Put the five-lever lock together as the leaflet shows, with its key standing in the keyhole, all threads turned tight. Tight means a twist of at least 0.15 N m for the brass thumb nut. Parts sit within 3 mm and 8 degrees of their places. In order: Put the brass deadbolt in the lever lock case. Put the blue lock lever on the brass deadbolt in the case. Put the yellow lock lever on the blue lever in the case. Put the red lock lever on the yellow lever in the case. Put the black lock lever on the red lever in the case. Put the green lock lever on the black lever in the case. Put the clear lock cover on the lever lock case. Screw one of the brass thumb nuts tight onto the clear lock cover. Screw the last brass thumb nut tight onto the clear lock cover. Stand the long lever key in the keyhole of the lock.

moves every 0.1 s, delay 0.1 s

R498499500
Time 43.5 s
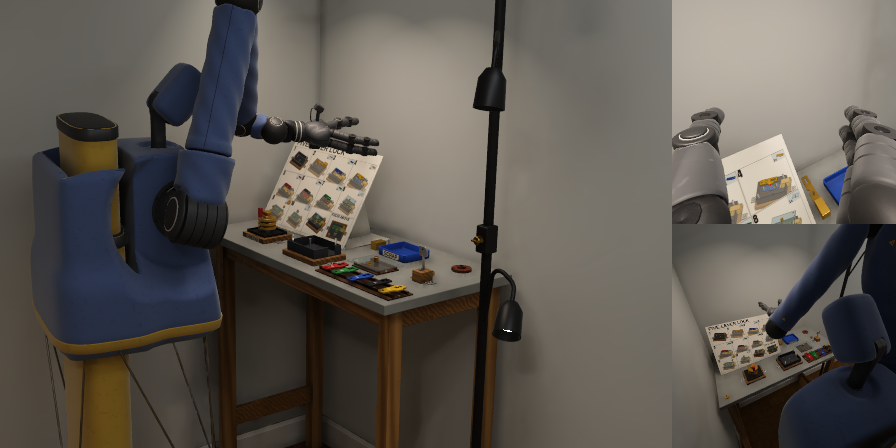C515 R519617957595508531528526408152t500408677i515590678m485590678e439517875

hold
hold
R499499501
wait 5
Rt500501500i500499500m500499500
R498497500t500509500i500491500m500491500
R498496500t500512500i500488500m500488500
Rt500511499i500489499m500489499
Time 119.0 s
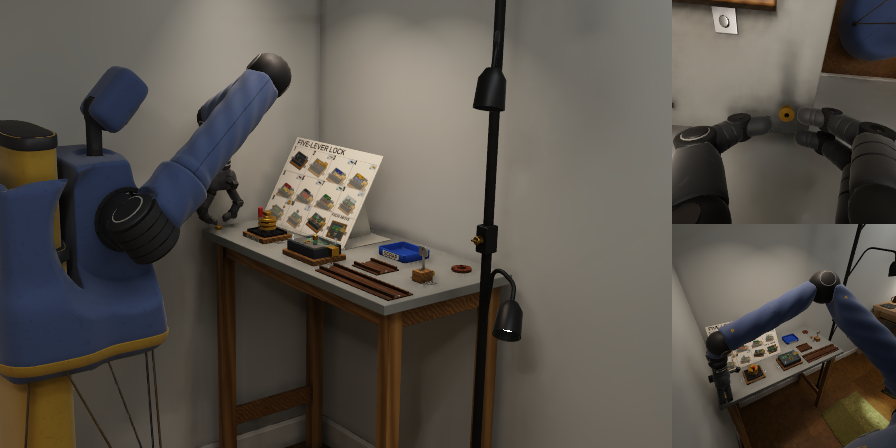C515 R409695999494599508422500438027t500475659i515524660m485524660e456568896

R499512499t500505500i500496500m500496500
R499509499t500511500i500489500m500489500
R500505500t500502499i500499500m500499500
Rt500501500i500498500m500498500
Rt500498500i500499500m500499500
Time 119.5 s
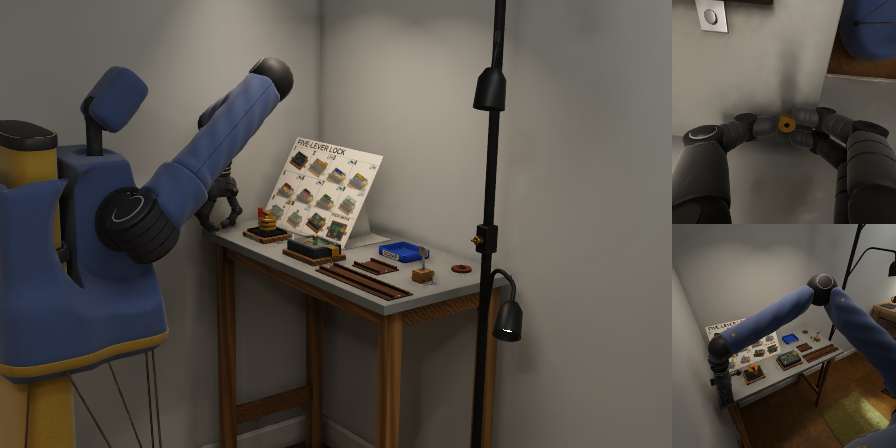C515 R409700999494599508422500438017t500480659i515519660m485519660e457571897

Rt500502499i500496500m500495499
Rt500504497i500495499m500494498
Rt500506497i500494498m500494497
Rt500504498m500496498
R499499499t500503499i500497499m500498499
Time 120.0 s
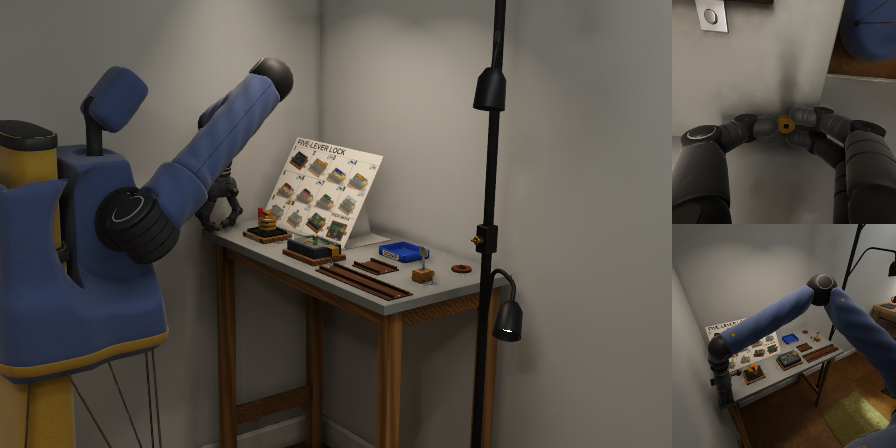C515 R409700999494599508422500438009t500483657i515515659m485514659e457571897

Ri500497499m500498500
R499497499
R500490497501498500500i500496499m500497499e499493495
R501482492502495499500
R505475477507486497500
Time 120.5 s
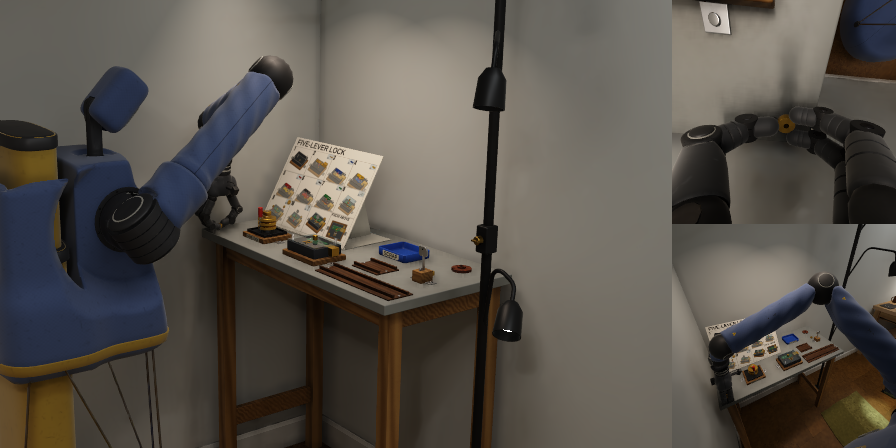C515 R410696998494599509424501435009t500483657i515515660m485514659e456567894

R509474462514477494500
R512476455520472490500t500504499i500495498m500496499
R512481454523470486500t500505498e525467436
R513485457523470483500t500506498m500495498e519472441
R514488460522470479500e516478447
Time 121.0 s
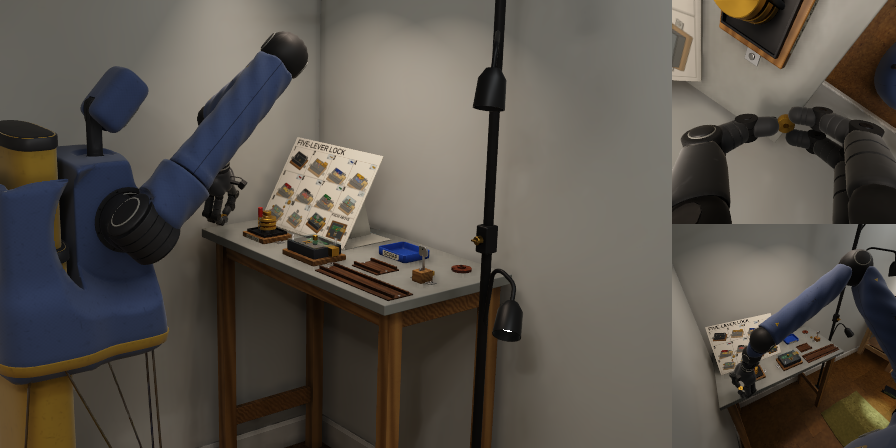C515 R417685977502590544469542415008t500483658i515514660m485513660e468549864

R517490461519469474500i500494498e511482454
R520489462514468470500i500494497e508485458
R524489464506469468500e505486461
R526491465499469467500e503487463
R527491469491469469500e502488464
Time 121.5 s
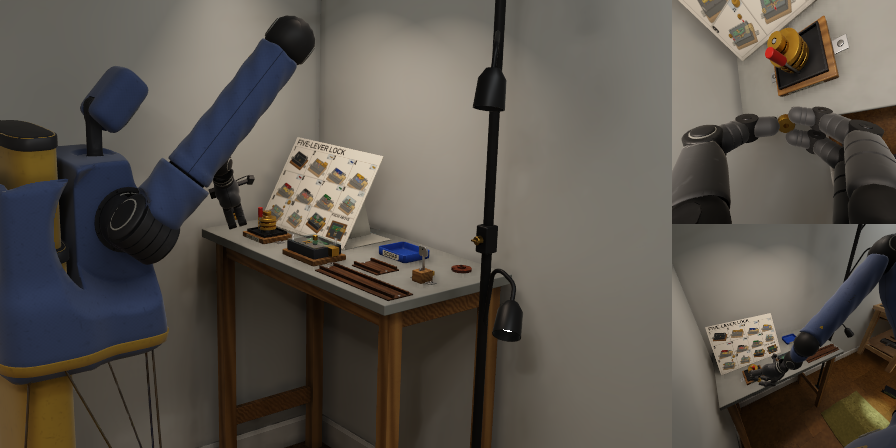C515 R431679955512575565554550432008t500483658i515514660m485513660e471540840

R528492473484471473500e498488467
R530493477478471477500e496489471
R530493479475471482500e495491478
R532494480472470487500e495493486
R533495482471470492500e495496497
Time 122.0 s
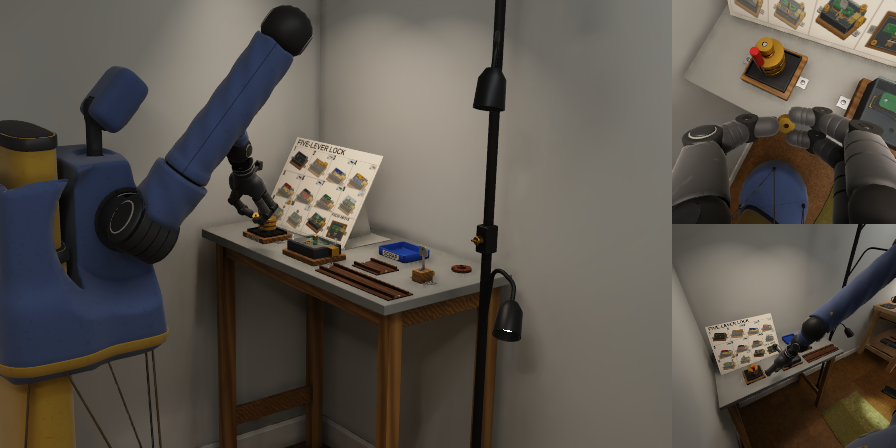C515 R446677943512590541592505462008t500483658i515514660m485513660e470534826

R536497483471469496500t500505498e494498506
R539499482473469500500e494499513
R538502482478472502500e502505515
R534505483485477503500m500496498e515513510
R527508486490484502500e516513506
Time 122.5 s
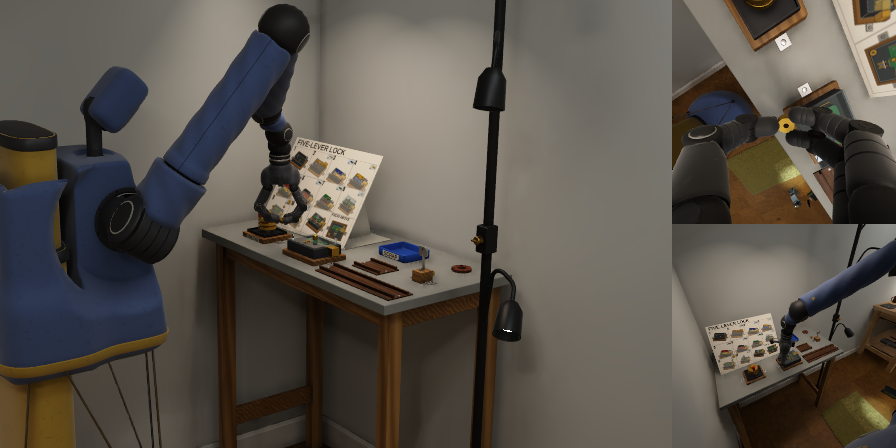C515 R466678932500600505599499515008t500483658i515514660m485513660e471536829

R516509490495490500500
R506507494498495499500
R501502498
hold
hold
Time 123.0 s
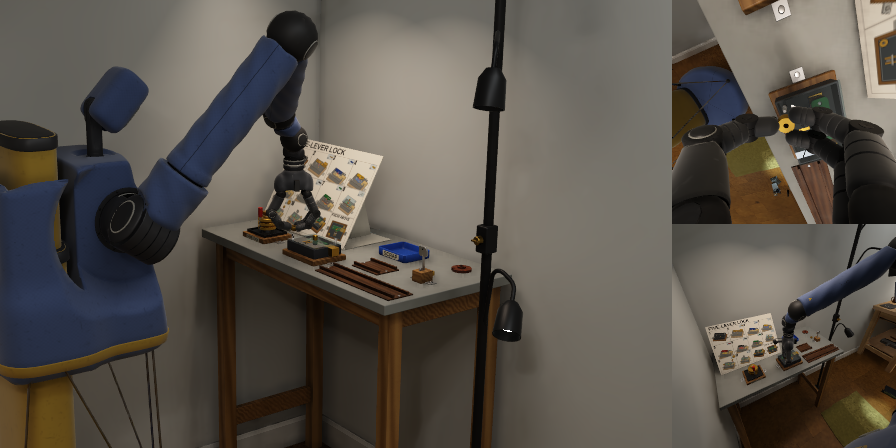C515 R471681929500600500597500525008t500483658i515514660m485513660e473538830

R499499500
hold
hold
R498499501
hold
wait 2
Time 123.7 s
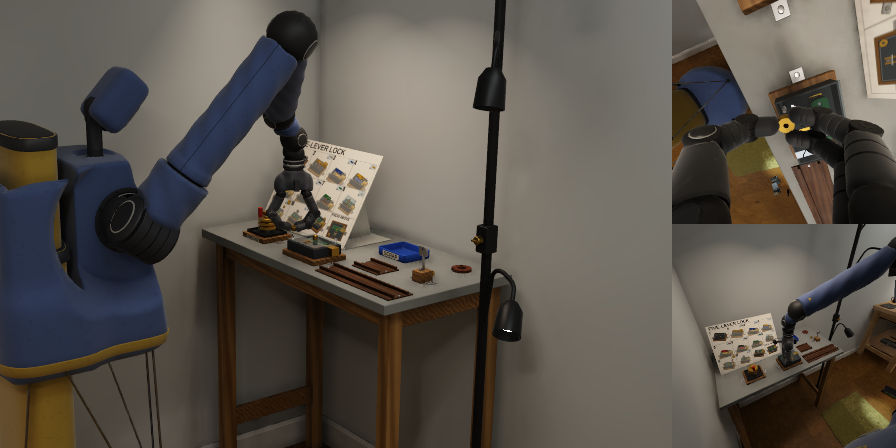C515 R471681929500600500597500524008t500483658i515514660m485513660e473538830

R498499501
R497500502
R497501503
R497501504
R497502503
R498502502
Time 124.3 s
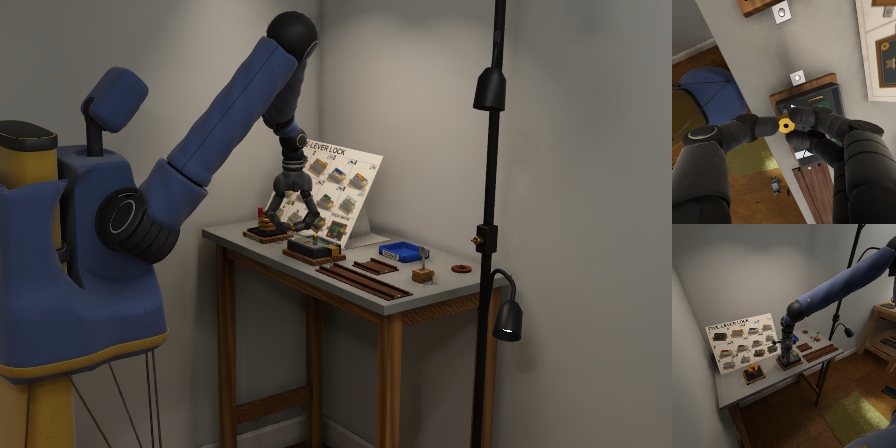C515 R470682930500600500597500525008t500483658i515514660m485513660e473538832

R499503501
R499503500
R499503500
R498503500
R498504501
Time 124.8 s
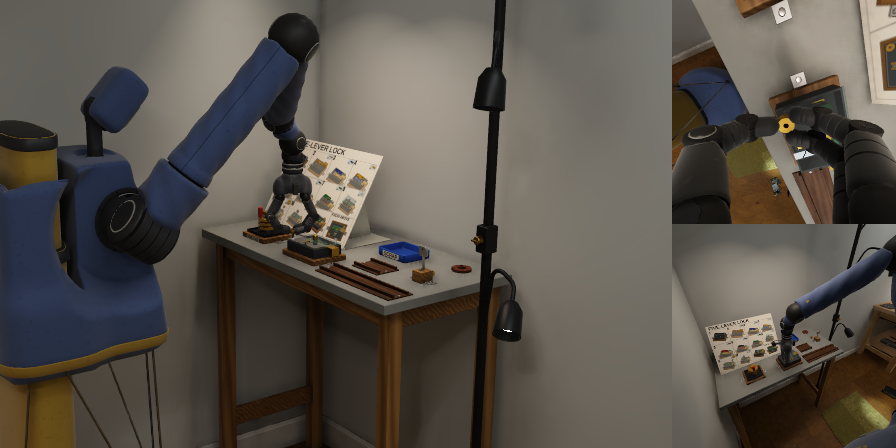C515 R470685931500600500597500524008t500483658i515514660m485513660e474539833

R498504501
R499504501
R499504501
R498503501
hold
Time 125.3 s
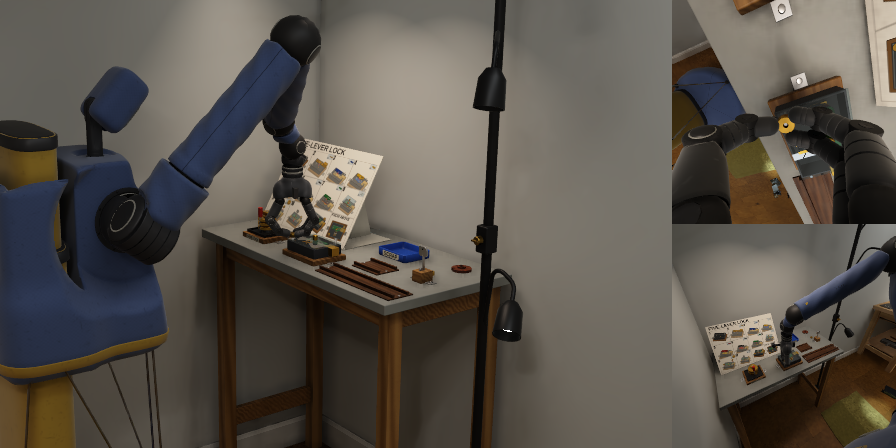C515 R470687931500600500597500524008t500483658i515514660m485513659e475541834

R499499500
hold
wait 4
R498499501500507500500
R498499501500517500500
R498500501500529500500e525520496
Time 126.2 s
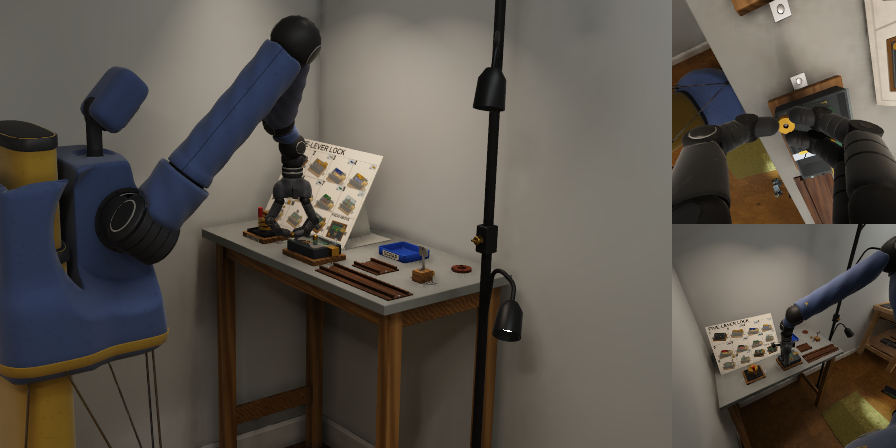C515 R470687931500600500599500517008t500483658i515514660m485513659e476541834

R498500501500538500500
R499500501500545500500
R499499502500548500500
R499500502500549500500
R499500501500549500500e514514499
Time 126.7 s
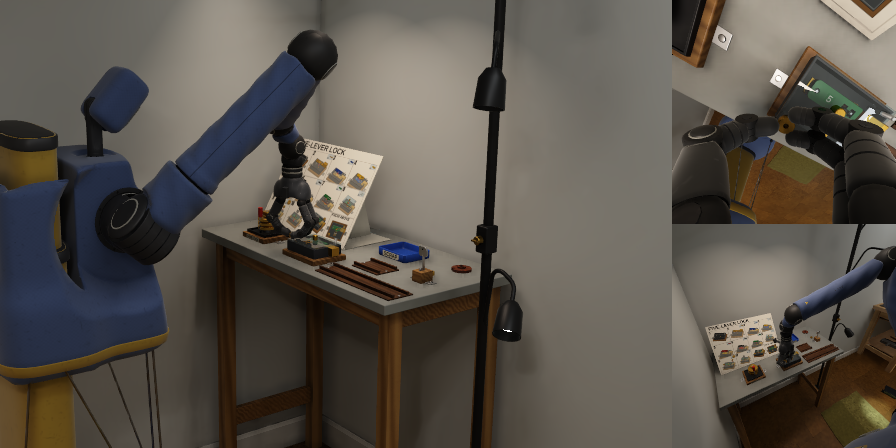C515 R470687931500600500582500443008t500483658i515514660m485513659e487551832

R499500501500548500500
R499500501500548500500e513513499
R500500501501549500500
R500500500500549500500e512513499
R499500500500549500500
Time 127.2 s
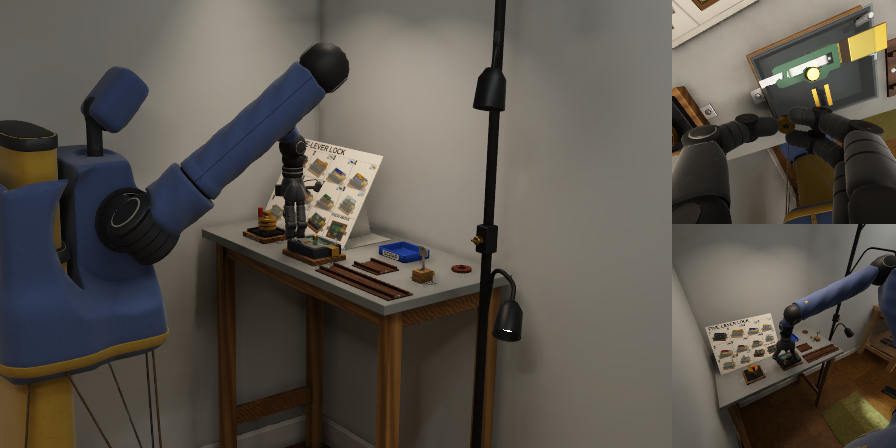C515 R470687932500600500496500400008t500483658i515514660m485513659e493557831

R499500500500549500500e511513500
R500500500500548500500
R499500499500548500500e511513499
R499500499500549500500
R499500499500548500500e509512499
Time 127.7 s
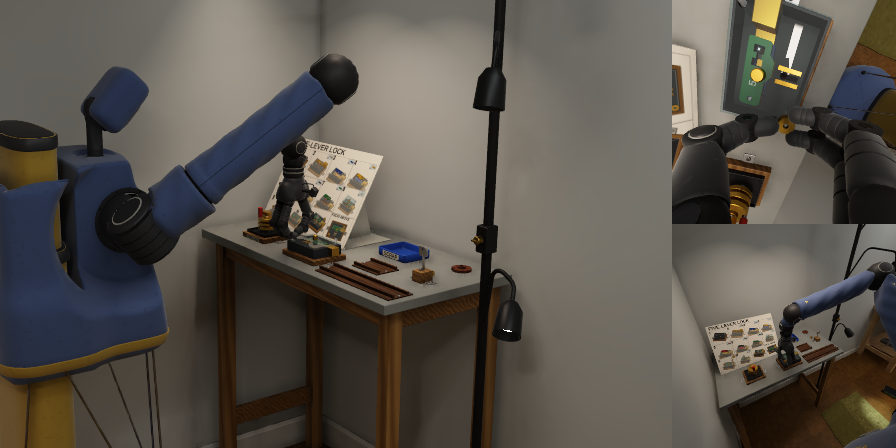C515 R471687932500600500423500436008t500483658i515514659m485513659e499564831

R499500499500545501500e507509499
R498500499500545500500i500494497m500497500e503503499
R498500499500547500500t500506497e504504500
R498500499500548500500
R498500499500549500500i500495497e509512499
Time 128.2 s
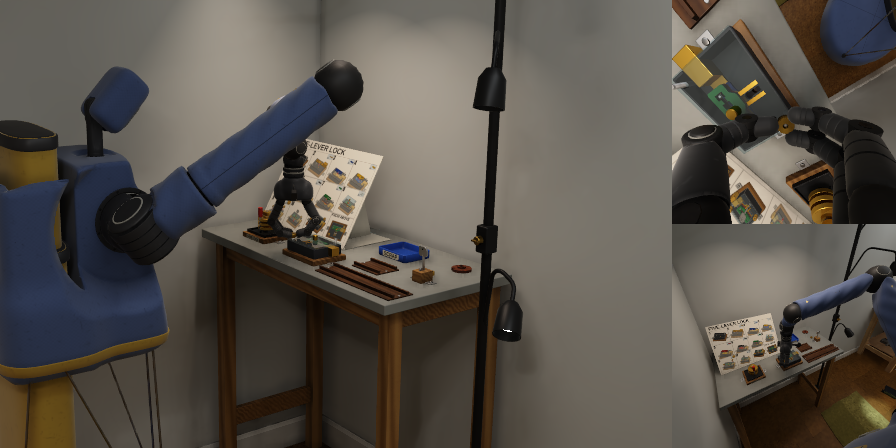C515 R471687931500600500404500527008t500483658i515513659m485513660e501567830

R498500499500549500500
R497500499500549500500e508512499
R497500499500549500500
R497500499500548500500e508511500
R497500500500548501500
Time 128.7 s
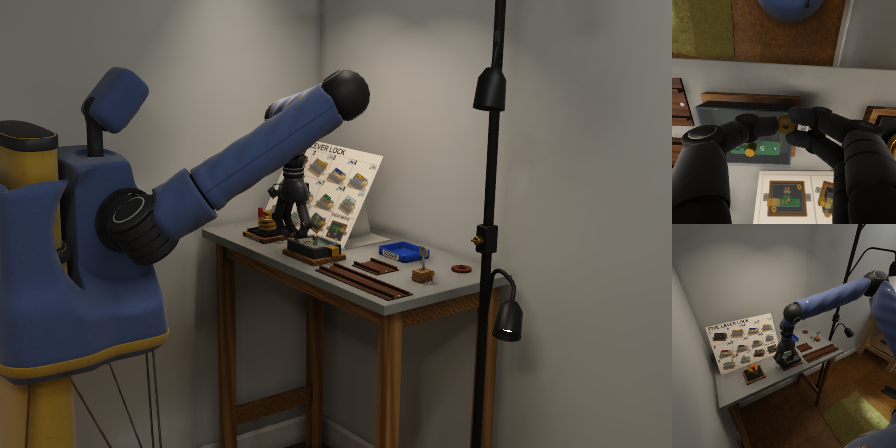C515 R471687931500600500455500590008t500483658i515513659m485513660e505573830

R497500500500547501500e502503500
R497500500500545500500t500505498e493489499
R496499500500537499500m500497499e491486500
R497499501500526500500i500495498e497495499
Rt500502499i500498499m500498499
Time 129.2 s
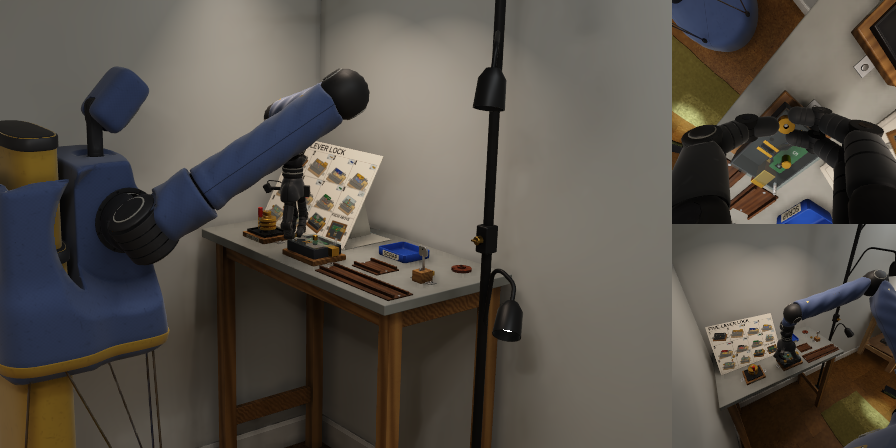C515 R471687931500600500536500593008t500483658i515514659m485513660e503570830

R498499500500497500500t500500499i500501500m500499500
R498499500500482500500t500498500i500501500m500501500
R498499500500468500500t500497500i500502500m500503500e497495499
R499499500500459499500t500496500i500503500m500504500
R499498500500454499500e494491499
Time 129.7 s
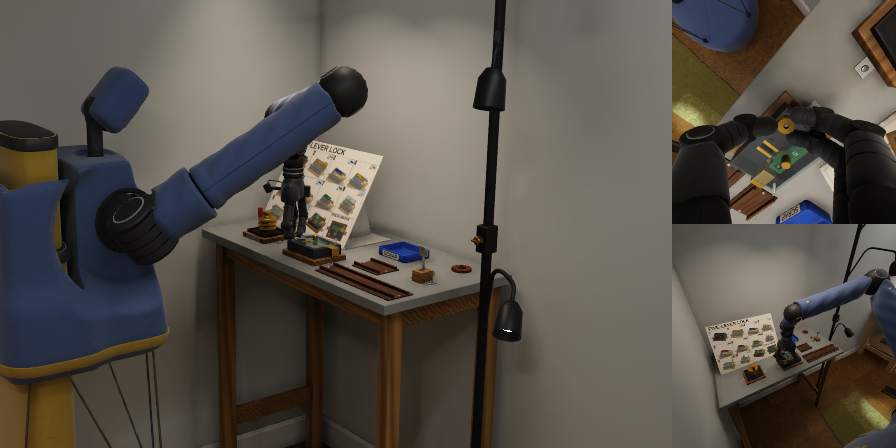C515 R471687931500600500506500600013t500480658i515516660m485515660e501567830

R499499500500453499500t500499500i500502499m500503500
R499499501500453500500t500501500e493490500
R500498501500453500500
R500498501500452499500i500501501m500502500
R500499501500451499500e492490501
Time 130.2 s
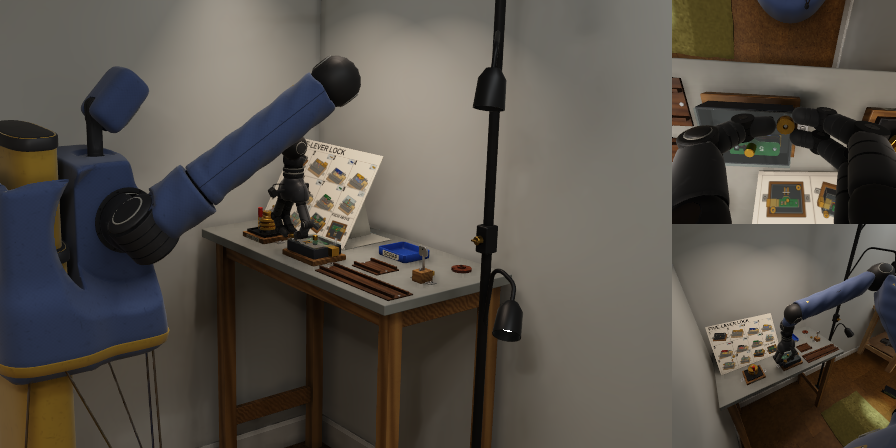C515 R471687931500600500420500560017t500479658i515519659m485519660e498562830

R499499501500450499500m500501500
R499498501500451499500e490489502
R499499501499451499500
R499498502499450500500e490490503
R498499502500451500500
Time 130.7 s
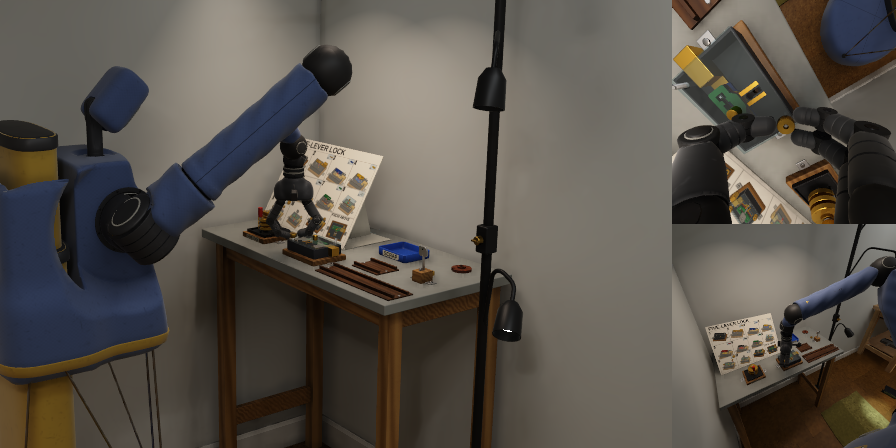C515 R471687931500600500404500472018t500479658i515519660m485520660e491555831

R498498501500451499500e489489502
R498498501500451499500
R498499501500451500500e488489503
R498499501500451500500
R498499500500451499500
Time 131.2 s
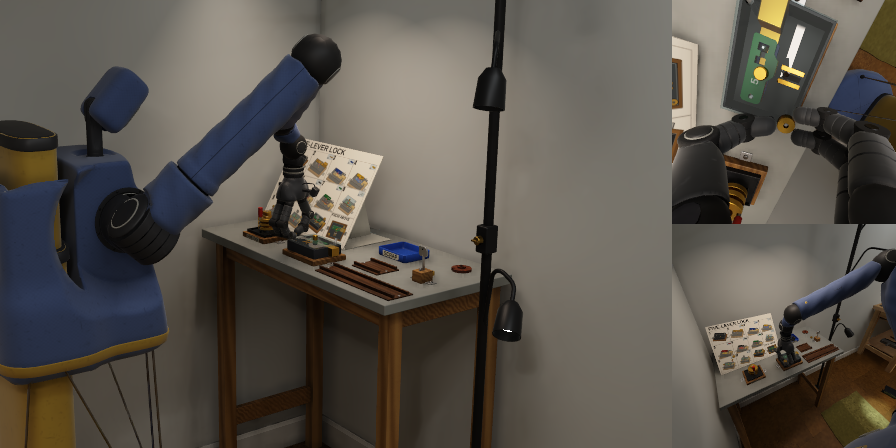C515 R471687932500600500457500410018t500479658i515519660m485520660e485549833

R497499500500451499500e488490503
R497498500500450500500
R497498501500451500500e487489503
R499498500500451499500
R498499499500451499500
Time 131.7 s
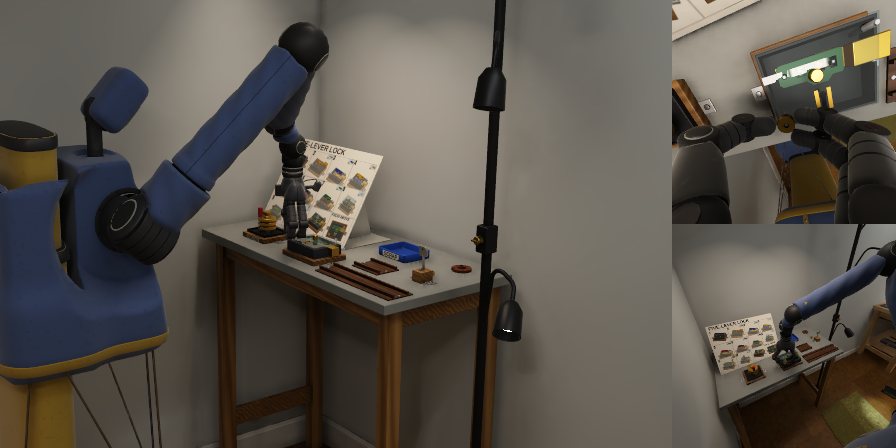C515 R470687932500600500547500412018t500479658i515519660m485520660e477542834

R498499499500451500500e486490504
R498499499500451500500
R498499500500452499500e493495503
R498500499500454499500e504504500
R499501499500459500500t500505500i500495500m500495500e507506499
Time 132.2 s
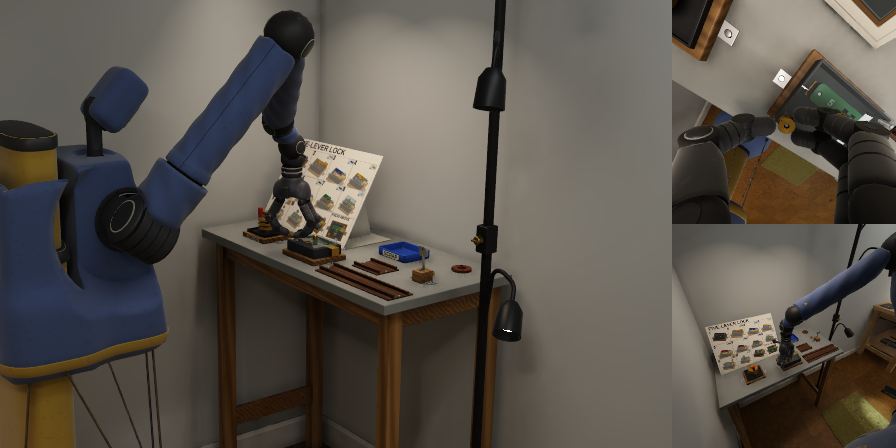C515 R470687931500600500599500483018t500479658i515519660m485520660e472538835

R499501499500469500500e513510498
R498500500500480499500i500495500m500495500e512509499
R499500500500490500500t500500499i500499499m500499499
Rt500502498i500498498m500498498
Rt500505497i500497497m500496497
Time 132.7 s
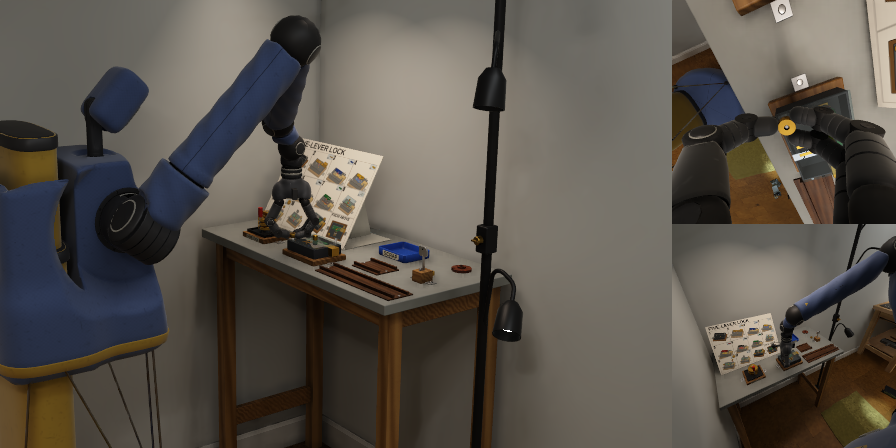C515 R470688931500600501597500525012t500482658i515516660m485516660e475541834

Rt500504498i500498499m500497499
R499499500500502499500i500497499m500497499
R499499500500509499500
R498499501500519500500t500504499e514511499
R499499501500531501500m500496499e527522496
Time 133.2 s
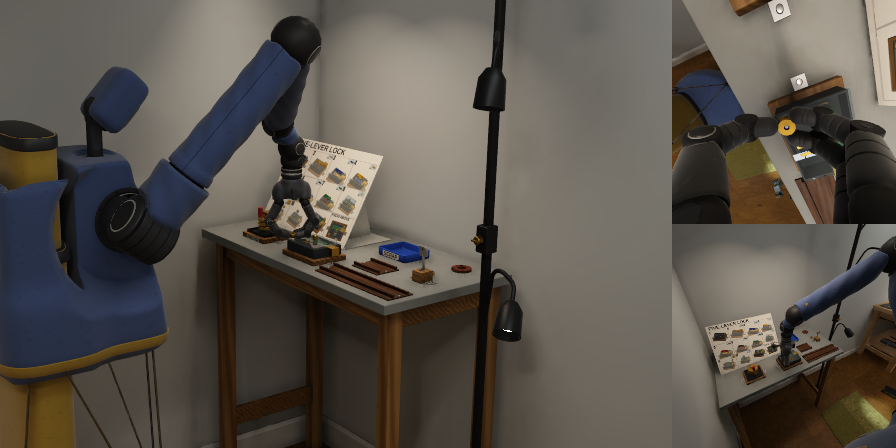C515 R470688931500600500599499515010t500483658i515515659m485516659e477542834

R499499501500540501500i500497499
R499499501500545500500t500505497i500496498m500495498
R499499502500548500500t500507497i500496498m500495498
R499499501500549500500
R499499501500549500500i500495498e513513500
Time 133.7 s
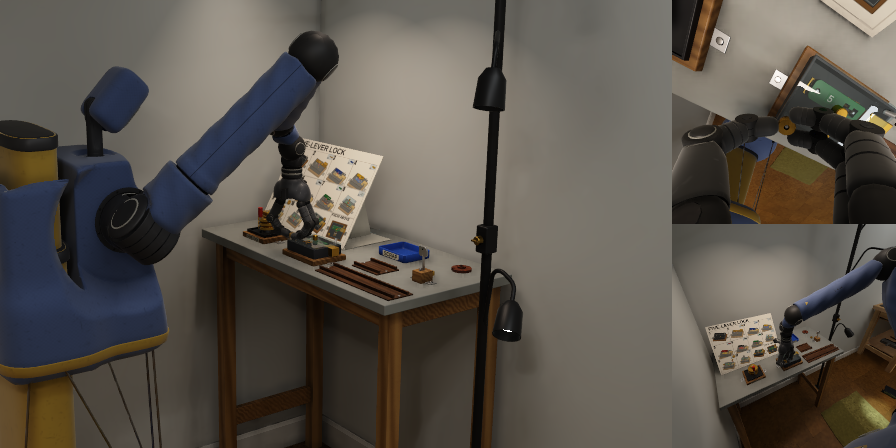C515 R470688932500600500574500433009t500483658i515515659m485515660e488552832

R500499501500549500500
R500500500500549500500e512513499
R500500500500549501500
R500499500500548501500e511513499
R500500500500548500500
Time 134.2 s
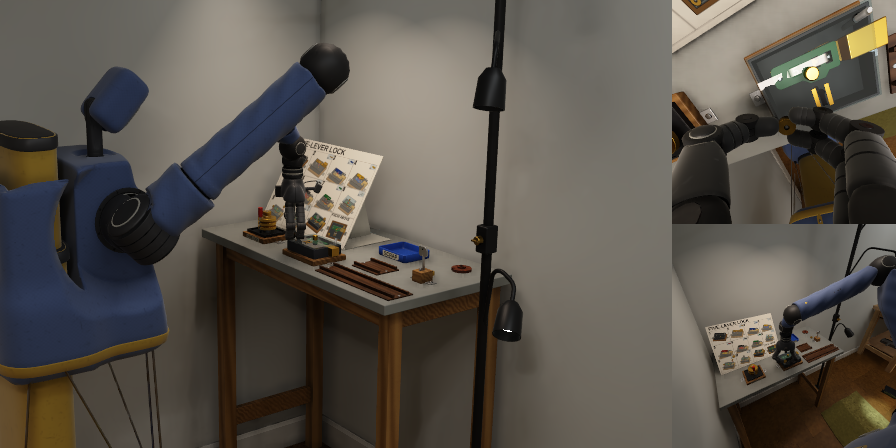C515 R471688932499600500492500400009t500483658i515514659m485515660e494558832

R499500499500549500500
R499499499500549500500e512513498
R499500499500549500500
R499500499500549500500e509511499
R499500499500549500500
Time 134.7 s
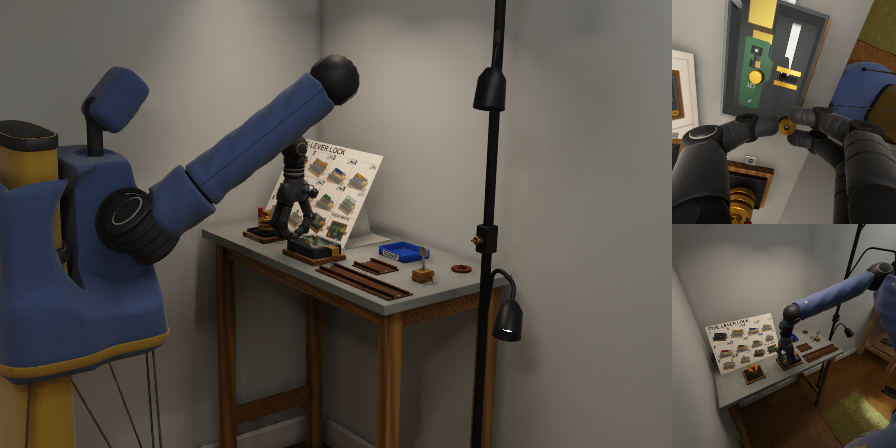C515 R471688932500600500416500446009t500483658i515514659m485515660e499564831

R498499499500549500500e508511499
R498500499500547500500e504504498
R498500499500544500500
R497499499500544500500e506507499
R497500499500546500500
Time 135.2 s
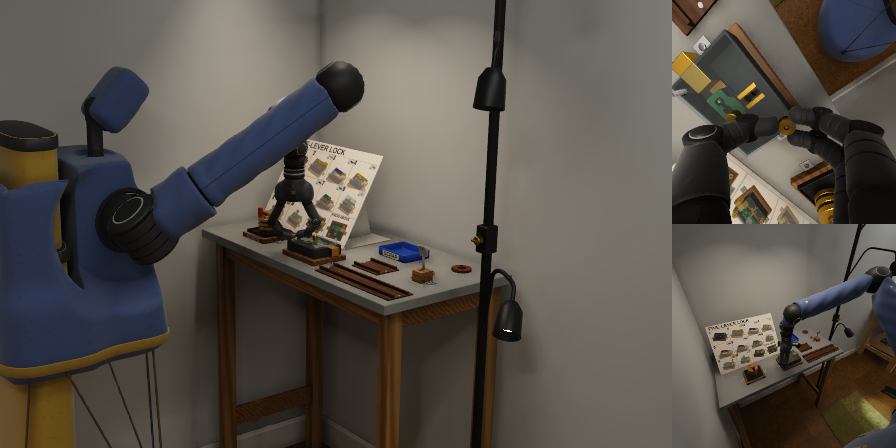C515 R471688931500600500405500530009t500483658i515514659m485515660e502568830

R497500499500548500500e508511499
R497500499500549500500
R497500500501548500500e508512500
R497500500500548500500
R496499500500548500500e506510501
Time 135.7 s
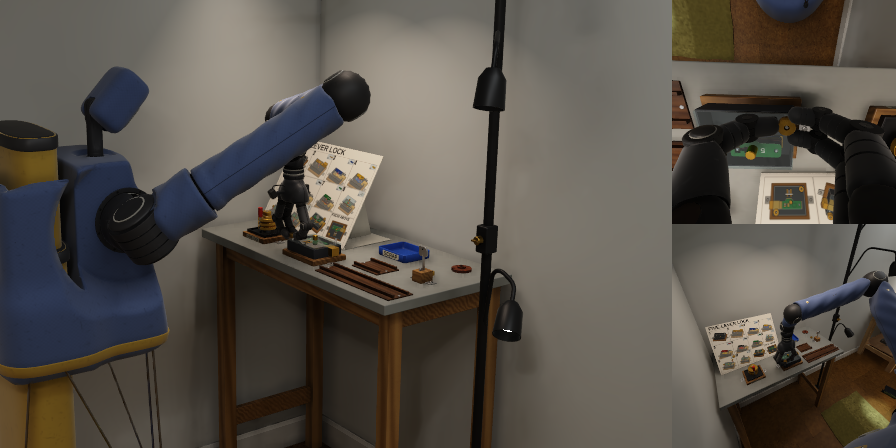C515 R471688930500600500457500590009t500483658i515514659m485515660e505573830

R497500500500547500500e501503500
R497500501500544500500e501502500
R497500501500536500500e502502500
R498500501501526500500i500497499e496492499
R498499501500510500500t500503498i500498499m500498499e492487499
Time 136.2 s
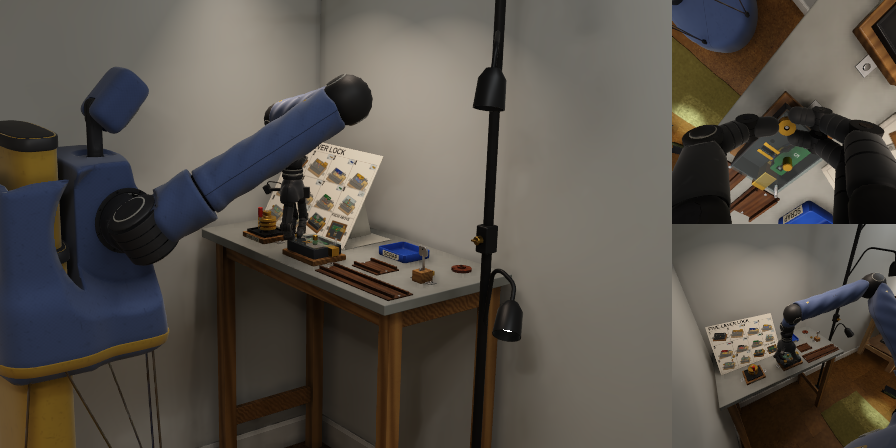C515 R470688930500600500536500593009t500483658i515514659m485515659e505572830

R498498500500495500500t500499500i500501500m500501500
R499498500500480500500t500498500i500502500m500502500
R499498500500467500500t500497500i500503500m500503500e495492499
R499497500500458499500
R499496500500455499500
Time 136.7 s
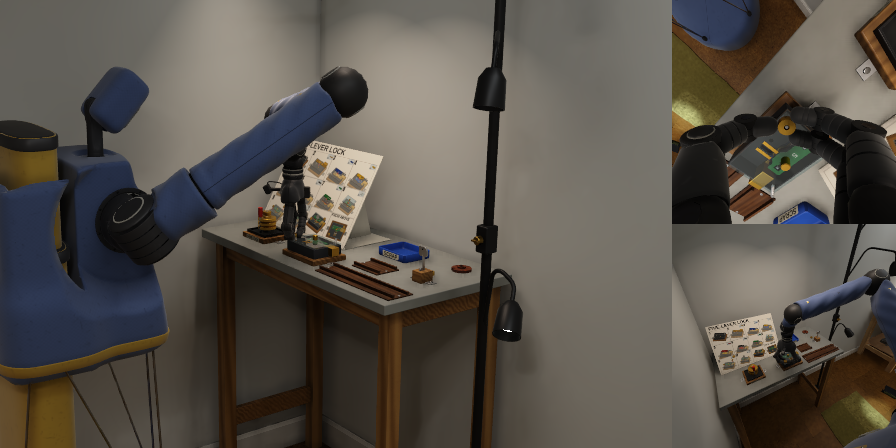C515 R470688930500600500503500600014t500480658i515517660m485518660e501567830

R500498501500454500500i500502500m500501500e493491500
R501498501500453500500m500501500
R500498501500453499500
R499498501500451499500e492490502
R499499501499451499500
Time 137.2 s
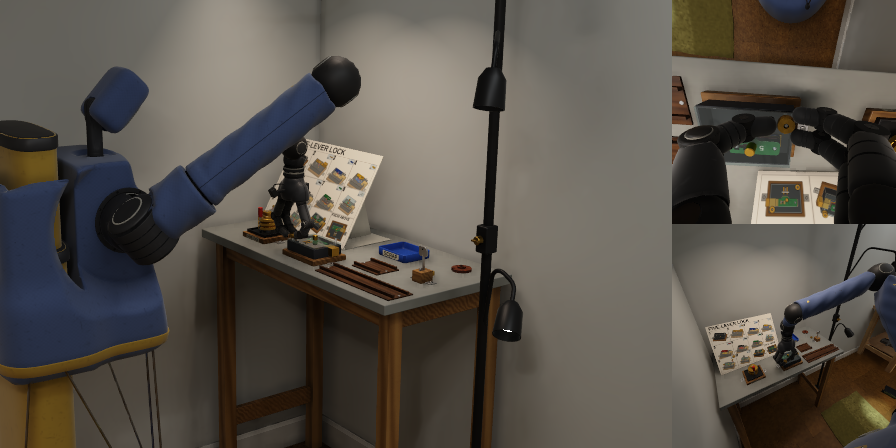C515 R471687931500600500425500566017t500479658i515519660m485519660e497561830

R499498501500451499500t500499501e490489502
R499499501500451499500
R499498501500451499500e490490502
R499499502500451500500
R499499502500451500500e490490503
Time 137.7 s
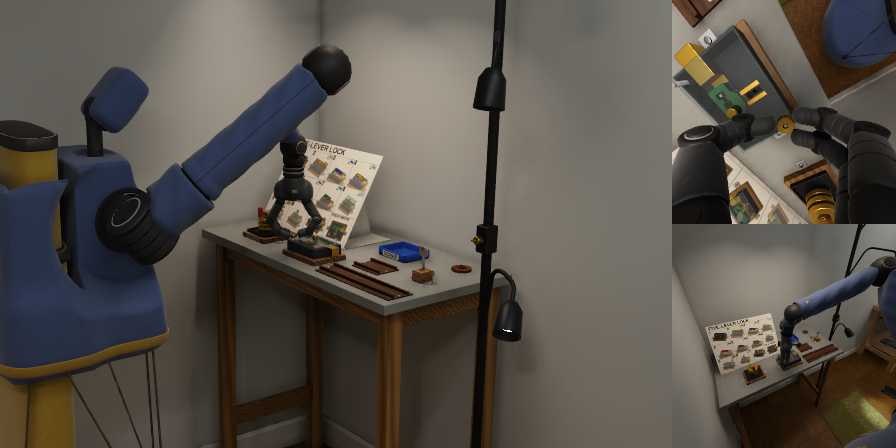C515 R471687931500600500402500479018t500479659i515519660m485520660e491555831

R499499501500451499500
R497498501500451499500
R497499501500451499500e488489504
R498498501500450499500
R498498501500451500500
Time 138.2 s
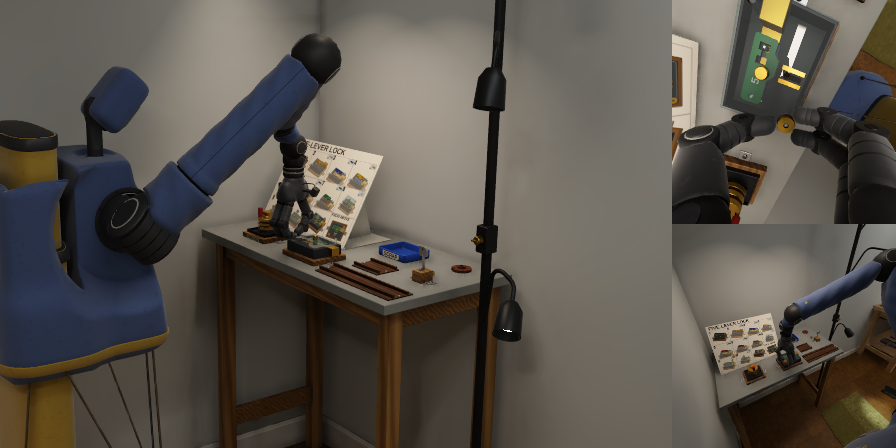C515 R471687932500600500458500409018t500479659i515519660m485520660e484548833

R498498500500451500500e487490504
R498499500500451499500
R497499500500451499500
R497499500500451499500e486490504
R498499499500451499500
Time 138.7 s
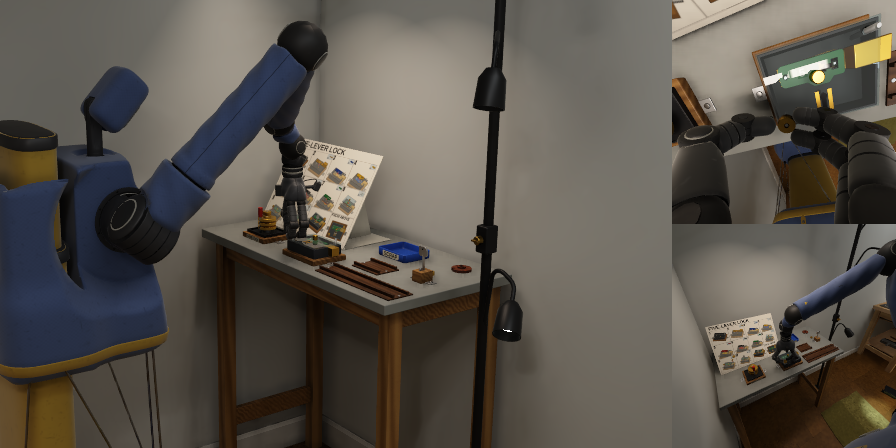C515 R470687932500600500548500412018t500479659i515519660m485520660e476542835

R498498499500451500500
R498499499499452500500e486491505
R498500499500452499500e492495504
R498500499500454499500e503502500
R499501499500460500500t500506500i500495500m500495500e508506499
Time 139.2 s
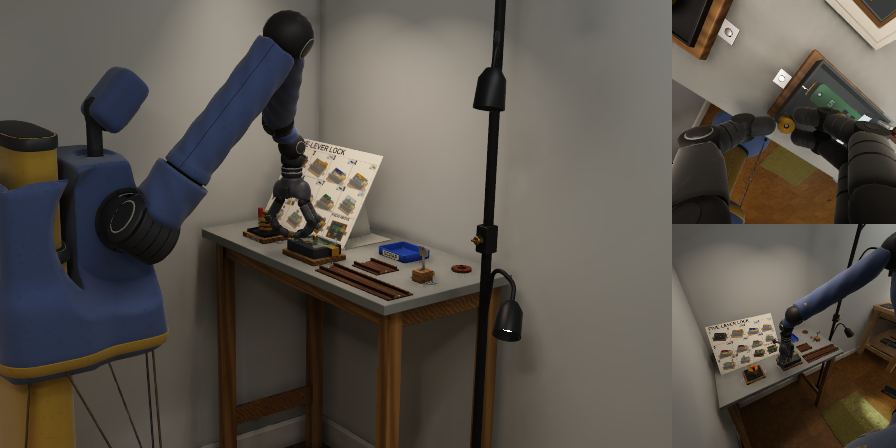C515 R470687931500600500599500485018t500479659i515519660m485520660e471538835

R499501499500470500500e513510498
R499500500500480500500m500495500
R499499500t500500499i500500499m500500499e506505501
Rt500503497i500498498m500499498e503503502
R499499500500500499500t500505495i500496497m500496497
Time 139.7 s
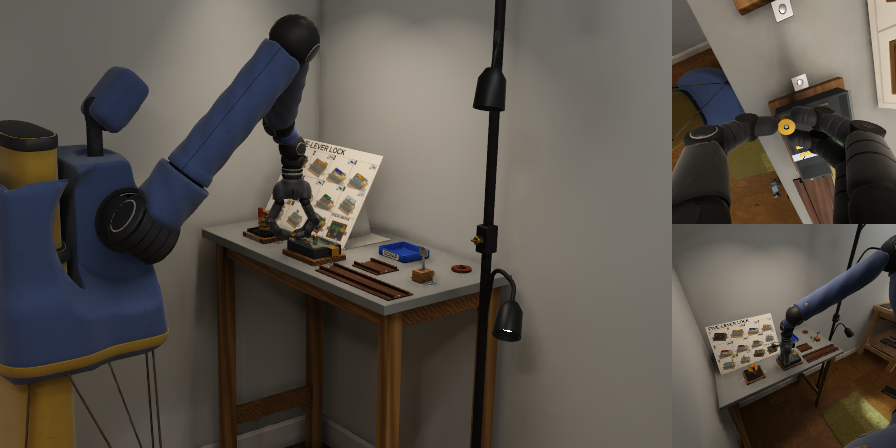C515 R470688931500600500597500525012t500482659i515517660m485516660e474540835

R499499500t500506496i500495498
R499498500500500500500t500506497i500494498m500495498
R499498500500503500500m500496499
R499498501500510500500
R498499501500520500500t500507497e522518496
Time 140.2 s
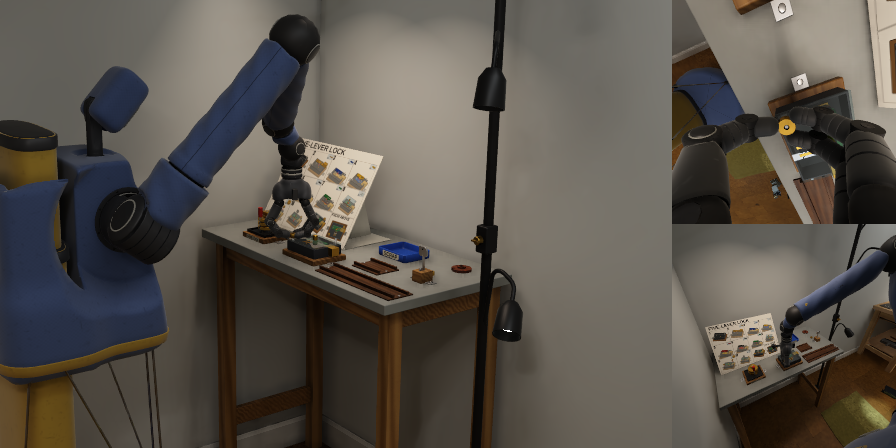C515 R470688931500600500598500518009t500483658i515515659m485514659e475540835

R498499501500532501500i500495498m500496499
R499499501500540501500
R499499501500546500500
R499499501500548500500
R500499501500548500500
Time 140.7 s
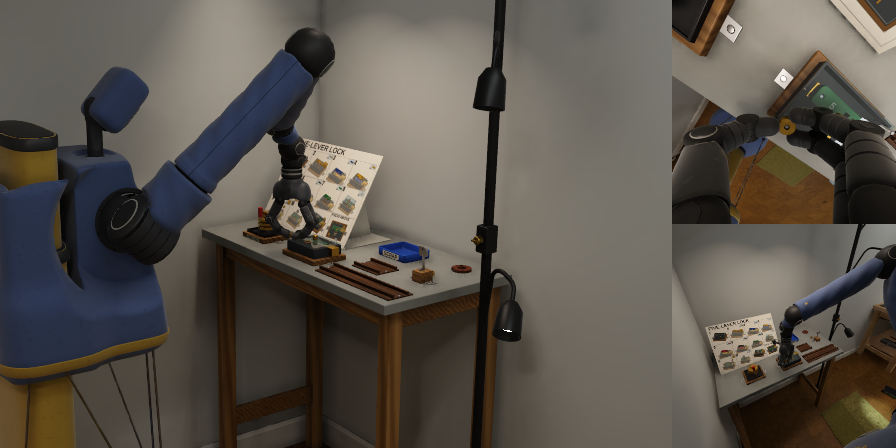C515 R470688932500600500584500446008t500484658i515515659m485514660e486550833

R500499501500549500500e514514500
R500499501500549500500
R500499500500548500500e513513499
R500499500501549501500e512513498
R500499500501549500500
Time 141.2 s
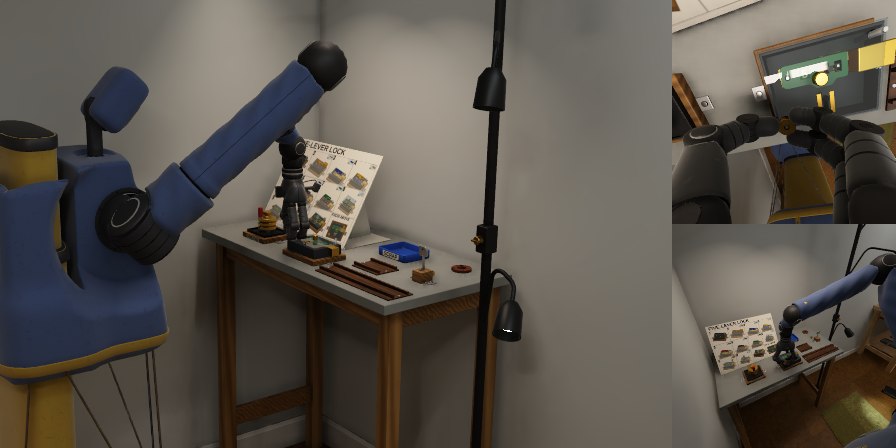C515 R470688932500600500518500402008t500484658i515515659m485514660e492556832

R499499499500549500500
R499500499500549501500e512514499
R499500499500548501500
R499499499500548500500
R499499499500548500500e509512499
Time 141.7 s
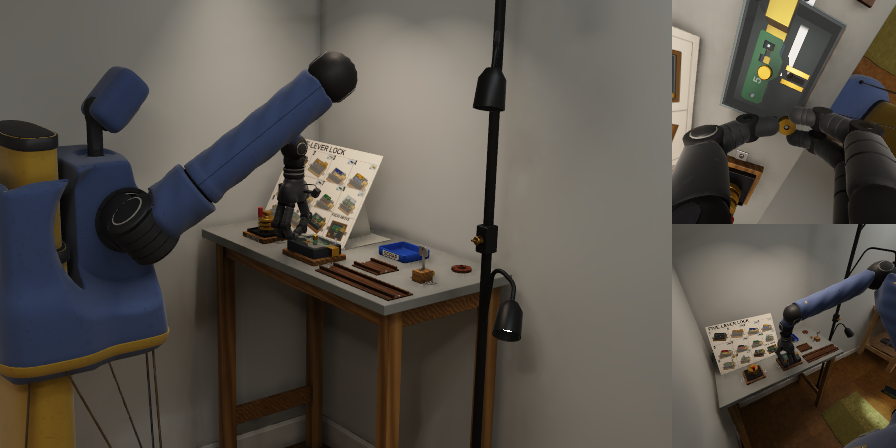C515 R471688932499600500432500426008t500484658i515514659m485514660e498563831

R499500499500549500500
R498499499500549500500e508510499
R498499499500547500500e503503499
R498500499500544500500
R498499499500544500500e506508499
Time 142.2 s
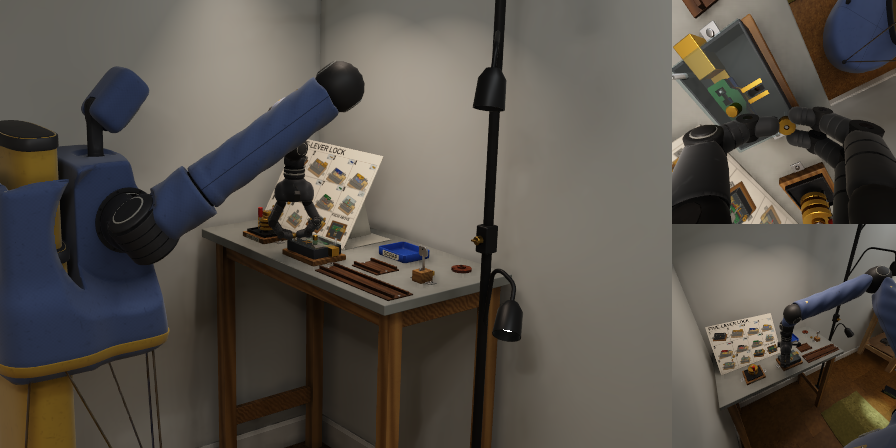C515 R471688931500600500400500507008t500484658i515514659m485514660e501567830

R498500499500547500500
R497500499500548500500e508511500
R497499499500548500500
R497499500500548500500e508512500
R497500500500549500500
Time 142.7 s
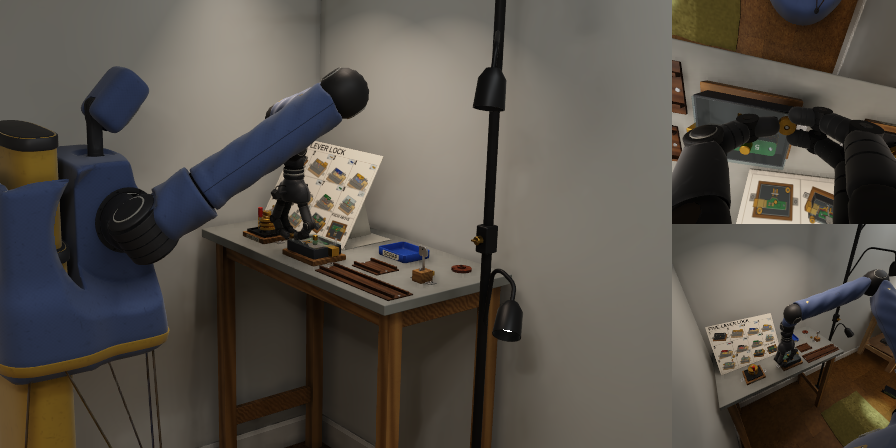C515 R471688931500600500442500582008t500484658i515514659m485514660e505572830

R497499500500549500500e506509500
R497499500501546500500e501501499
R497500500500543500500
R497499500500535500500e503506501
R498500501500524500500t500504498i500496498m500496498
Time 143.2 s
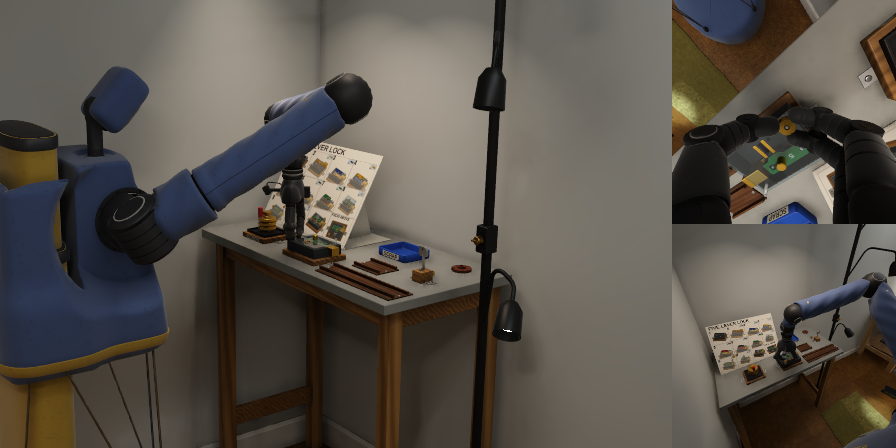C515 R470688930500600500524500597008t500484658i515514659m485514660e506574830

R498499501500509500500t500502499i500498499m500498499
R498498501500494500500t500499500i500501500m500501500
R499498500500479500500t500498500i500502500m500502500e498495498
R499497500500466500500t500497500i500503500m500503500
R499497500500458499500t500497500i500503500m500504500
